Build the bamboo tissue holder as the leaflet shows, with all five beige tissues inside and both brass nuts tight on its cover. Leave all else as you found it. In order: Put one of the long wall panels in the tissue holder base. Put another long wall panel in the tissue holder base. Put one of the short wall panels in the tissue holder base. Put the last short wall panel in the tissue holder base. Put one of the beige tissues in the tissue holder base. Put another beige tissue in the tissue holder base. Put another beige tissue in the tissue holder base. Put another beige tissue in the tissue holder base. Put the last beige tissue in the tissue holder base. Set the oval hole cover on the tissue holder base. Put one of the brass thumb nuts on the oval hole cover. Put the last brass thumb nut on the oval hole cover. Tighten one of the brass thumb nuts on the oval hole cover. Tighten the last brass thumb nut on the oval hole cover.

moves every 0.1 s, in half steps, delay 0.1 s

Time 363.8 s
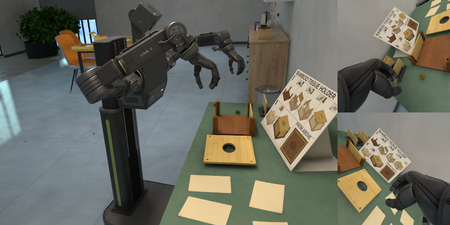C522 R534569481501600500600499507020t512523605i518556605m503555605r490556602l477558592e450559458 L583597627500600499425500566020t512477604i518445606m503444606r489444602l477442592e518567701

B523460584
B523460585
B523460585
B523461583
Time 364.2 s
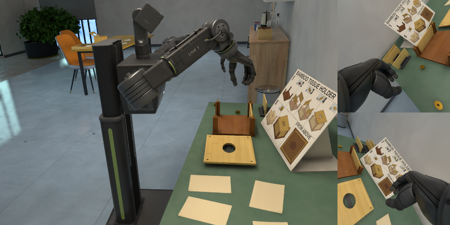C522 R559569484500600500596499529020t512523605i518556605m503555605r490556602l477558592e478559446 L575597638500600499412500548020t512477604i518445606m503444606r489444602l477442592e499567697

B523461582
B522462580
B521464577
B520466572
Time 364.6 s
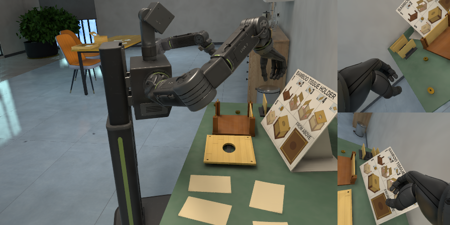C522 R590569497500600501584499554020t512523605i518556605m503555605r490556602l477558592e527559437 L563597649500600499403500523020t512477604i518445606m503444606r489444602l477442592e471567683

B518467568
B516469563
B515472558
B514476551
